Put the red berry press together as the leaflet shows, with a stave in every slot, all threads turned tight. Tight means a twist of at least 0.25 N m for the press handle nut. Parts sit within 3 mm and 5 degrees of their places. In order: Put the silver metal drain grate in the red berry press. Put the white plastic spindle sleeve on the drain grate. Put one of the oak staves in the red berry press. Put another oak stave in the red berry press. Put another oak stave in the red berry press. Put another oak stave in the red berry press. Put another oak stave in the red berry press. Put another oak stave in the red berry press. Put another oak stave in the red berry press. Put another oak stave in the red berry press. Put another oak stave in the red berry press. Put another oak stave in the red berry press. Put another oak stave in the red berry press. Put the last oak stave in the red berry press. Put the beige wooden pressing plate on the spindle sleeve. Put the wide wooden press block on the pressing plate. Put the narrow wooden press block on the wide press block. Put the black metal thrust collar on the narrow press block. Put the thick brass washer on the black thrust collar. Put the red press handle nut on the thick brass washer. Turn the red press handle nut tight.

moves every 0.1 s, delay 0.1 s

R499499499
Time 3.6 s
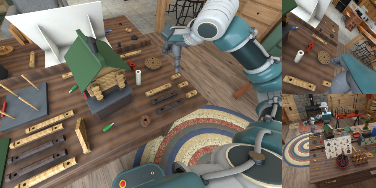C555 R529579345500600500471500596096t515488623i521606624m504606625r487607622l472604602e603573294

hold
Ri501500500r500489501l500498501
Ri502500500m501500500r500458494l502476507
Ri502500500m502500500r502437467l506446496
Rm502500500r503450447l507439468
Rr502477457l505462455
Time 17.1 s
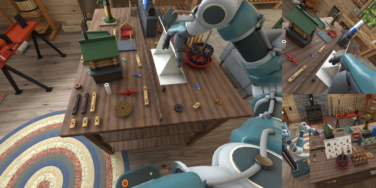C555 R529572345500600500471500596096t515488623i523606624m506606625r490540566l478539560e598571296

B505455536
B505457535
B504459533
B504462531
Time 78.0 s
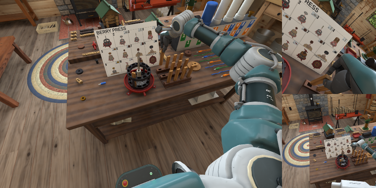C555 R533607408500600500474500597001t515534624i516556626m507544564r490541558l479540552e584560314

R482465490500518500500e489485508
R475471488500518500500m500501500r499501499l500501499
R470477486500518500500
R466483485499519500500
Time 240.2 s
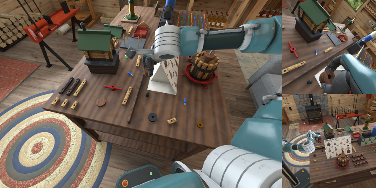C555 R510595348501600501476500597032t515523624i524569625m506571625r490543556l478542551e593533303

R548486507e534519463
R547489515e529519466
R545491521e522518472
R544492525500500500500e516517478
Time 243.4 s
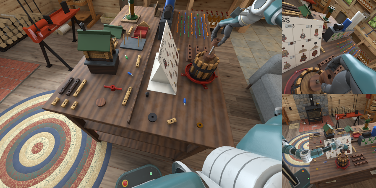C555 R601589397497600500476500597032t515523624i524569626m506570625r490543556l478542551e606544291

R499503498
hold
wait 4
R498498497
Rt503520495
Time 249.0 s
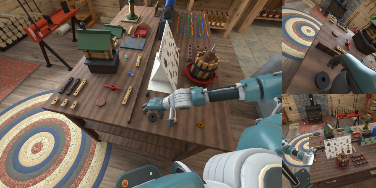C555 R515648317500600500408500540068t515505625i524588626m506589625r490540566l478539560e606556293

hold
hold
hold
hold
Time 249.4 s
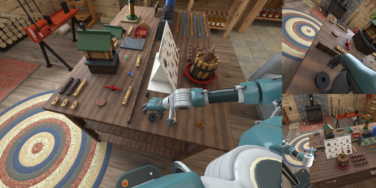C555 R515648318500600500408500540068t515505625i524588626m506589625r490540566l478539560e607559291

R500500499
R500500500
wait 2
R499500499
hold
R500503499
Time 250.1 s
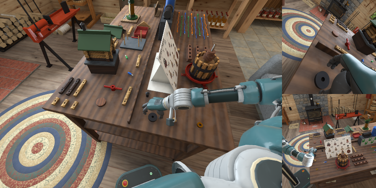C555 R515648318500600500408500540068t515505625i524588626m506589625r490540566l478539560e607559291

R500511498
R500516498t500505500i500496500m500495500
R500516498
R499512499i500496500m500495500
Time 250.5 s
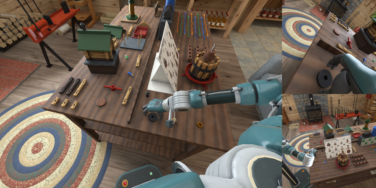C555 R515653318500600500408500540064t515507625i524586626m506586625r490540566l478539560e606561292

R499506499501500500500t500504500i500495500m500495500
Rt500504500m500495500
R500500498t500504500i500495500m500495500
Rt500504500i500495500m500495500
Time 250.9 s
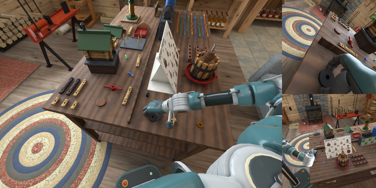C555 R515655318500600500408500540054t515512625i524581626m506580625r490540566l478539560e605563293

Rt500504500i500495500m500495500
Rt500504500i500495500m500495500
Rt500504500i500495500m500501500
Rt500499500i500494500
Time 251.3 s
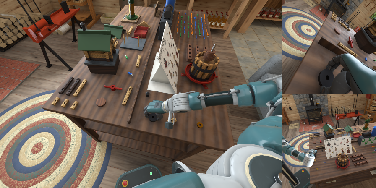C555 R515655318500600500408500540046t515515625i524576626m506575625r490540566l478539560e605563293

Rt500506499i500497499m500497499l500500499
Rt501514498i499494499m500492499r500500497l500500497
Rt502522496i499491498m500489498l501500497
R499499499i499490498r500500497
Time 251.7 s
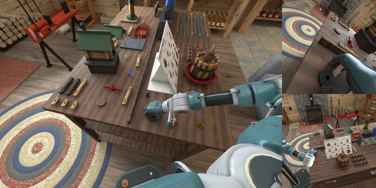C555 R515655318500600500408500540044t515516624i524575625m506574625r490540564l478539558e605563293

Rt501521496i499488498m500489497r500500497l501501498
R499498499l501501498
R499497499r500500497l500500498
R499496499i499489498r500500497l500500498
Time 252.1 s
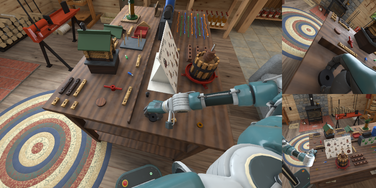C555 R515655318500600500408500540043t515516624i524574625m506574625r490540561l479540555e605563293

R500490499
R501478499500501500500r500501497l500501498
R507466501500504500500
R518459505500506500500
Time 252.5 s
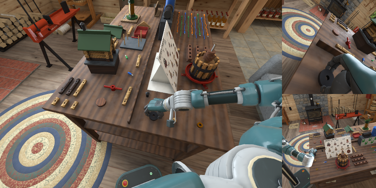C555 R516649318500600500409500541043t515516624i524574625m506574625r490540558l479541553e607561291

R527458508500508500500t502522496r500501499l500501498
R530458508500508500500
R531459509500508500500
R531460513500508500500r499501499
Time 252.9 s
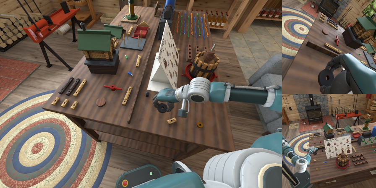C555 R527631322500600500414500551043t515516624i524574625m506574625r490542557l478542551e616556275

R532463517500508500500
R533466521500509500500
R533469525500509500500
R533472529499508500500e500505493
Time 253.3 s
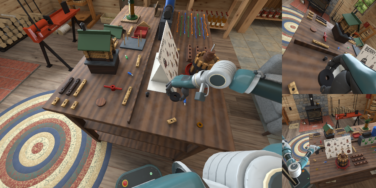C555 R542617330500600501421499562043t516516624i524574625m506574625r490542556l478542551e620557260

R532476533500508499500
R532480536500509499500
R532482537500509499500
R532482538500508500500
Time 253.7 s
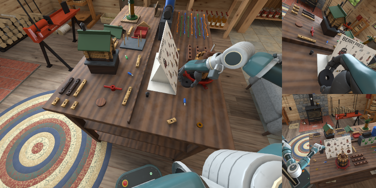C555 R556608344500600500429500571043t516516624i524574625m506574625r490542556l478542551e620558260

R531482537500508500500
R531481537501509499500
R532481537501509499500
R532482537501508499500
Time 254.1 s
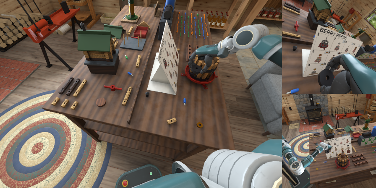C555 R569600360500600500439500579043t516516624i524574625m506574625r490542556l478542551e618556266

R532482537500508500500
R531482537500509500500
R531481537501509499500
R531481537501508499500
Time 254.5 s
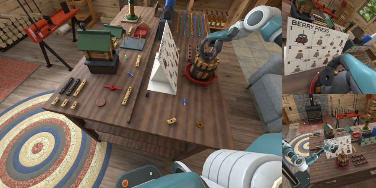C555 R583593377500600499449500586043t516516624i524574625m506574625r490542556l478542551e615553275

R532481536501508499500e483486531
R532482536501509499500
R527487531501508499500
R518501521500506499500
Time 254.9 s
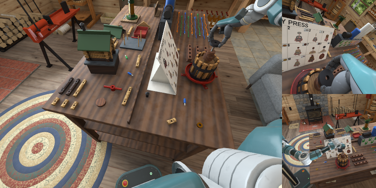C555 R597586392500600500460500591043t516516624i524574625m506574625r490542556l478542551e608547288

R510507511
R504505503501502499500
R500500498501501500500
hold
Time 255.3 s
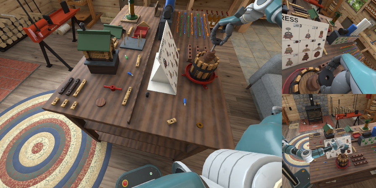C555 R601588397501600500464500593043t516516624i524574625m506574625r490542556l478542551e604546293

hold
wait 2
R498498498
hold
hold
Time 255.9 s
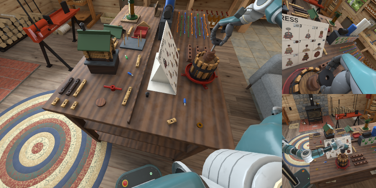C555 R601588397501600500464500593043t516516624i524574625m506574625r490542556l478542551e605547293

hold
R499501498
R500504498
R500506498
R499505498t503522496i498489498r500501500
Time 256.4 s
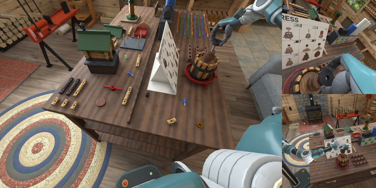C555 R601589397501600500464500593043t516516624i524574625m506574625r490542556l478542551e605547293

R498504498
R498504498
hold
R499500498
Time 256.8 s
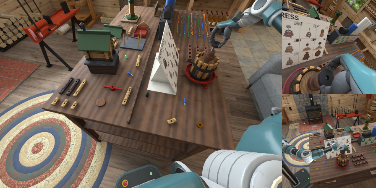C555 R601592397501600500464500593043t517516625i524574625m506573625r490543556l478542551e605548293

hold
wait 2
Rt500522496i499489498
R499498498
hold
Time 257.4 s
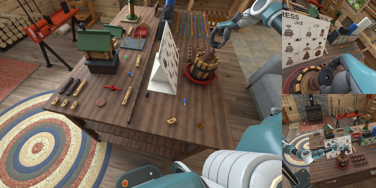C555 R601592397501600500464500593043t517516625i524574625m506573625r490543556l478542551e605548293

hold
R499506498500500499500
R498513498500500498500
R499516497500500498500
